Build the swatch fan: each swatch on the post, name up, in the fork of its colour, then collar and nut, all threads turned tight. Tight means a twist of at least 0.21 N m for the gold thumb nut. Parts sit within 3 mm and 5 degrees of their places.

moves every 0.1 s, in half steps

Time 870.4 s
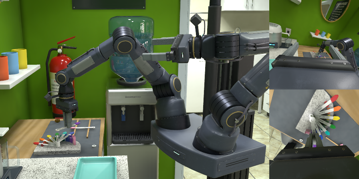C514 R423626577501600500428500569011e489527564 L510527489406507532529471591110e637520502

R501506488
hold
hold
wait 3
R500500504
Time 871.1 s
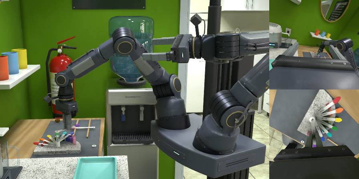C514 R423627575501600499428501569011e489527564 L510527489406507532529471591110e637520502

hold
hold
hold
R502508502502500502500
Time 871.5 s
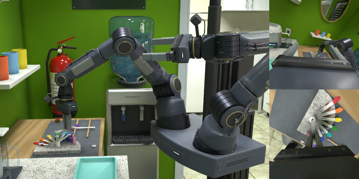C514 R423627575500600500428501569011e489527564 L510527489406507532529471591110e637520502

R502516502
R502518500
R502514502
R500510502
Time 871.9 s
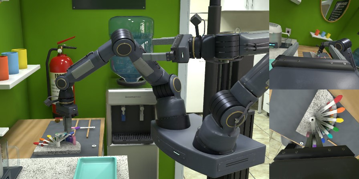C514 R423631575500600500428500569011e488529563 L510527489406507532529471591110e637520502

R500506502502500496500
R500502502509500489500
R502500502517502485500
R500502500515500487500
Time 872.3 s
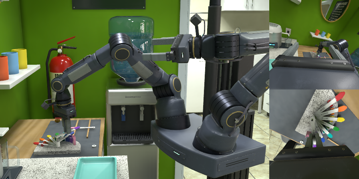C514 R423632575508599508428500570011e486533560 L510528489406507532529471591110e637520502

R500506502508500494500
R502506502
R504502500500500500500
R502500500
